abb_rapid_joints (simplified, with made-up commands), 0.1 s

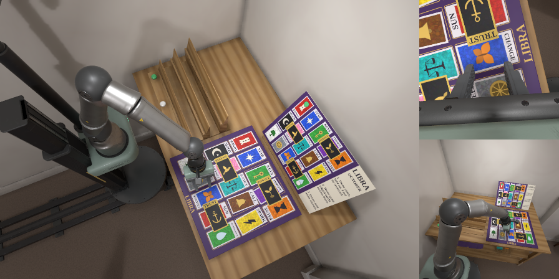R joints 30 18 -16 113 -26 36 -104, 356 -403 887, -4 -43 -90, -98 18 -4, 44. Torso joints 391. Camera 301 -595 1860, 16 35 -92, 91 -41 0
MoveAbsJ [29.7,17.9,-15.9,113.2,-26.1,36.1,-103.7], v10, fine, tool0;
g_MoveTo 43.8;
Set_torso [391.1];

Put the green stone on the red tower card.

MoveAbsJ [24.2,13.4,-16.1,117.4,-25.9,40.4,-93.0], v400, fine, tool0;
